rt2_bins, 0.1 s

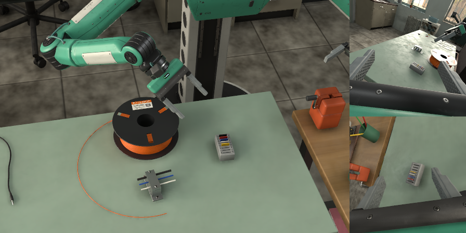R 569 -238 190, 51 61 -61, 41 -79 -46, 80. L 574 201 240, 44 -90 -7, -89 -44 13, 110. Camera 1579 -533 1252, -66 16 -73, 21 98 3

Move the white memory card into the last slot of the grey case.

0 130 139 122 120 134 124 79 128 128 128 128 128 128 0
